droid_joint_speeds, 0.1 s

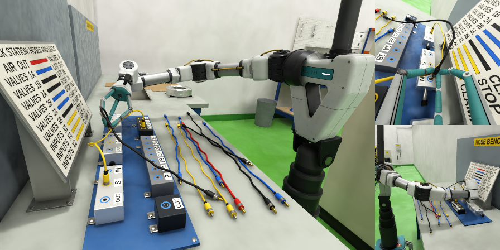R joints 82 53 -85 64 -37 60 -171, 739 -196 92, 28 80 -53, 94 -34 -1, 6, tips 0 -15 198, 5 6 196, -4 6 196. Torso joints 274. Base. Camera 682 523 354, -29 -89 -35, -96 29 6

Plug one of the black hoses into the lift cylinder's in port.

[-0.01, 0.00, 0.00, 0.01, 0.00, -0.01, 0.00, 0.86, 0.000, 0.000, 0.000, 0.000, 0.000, 0.000, 0.000, 0.000, 0.000, 0.000, 0.000, 0.000, 0.00]
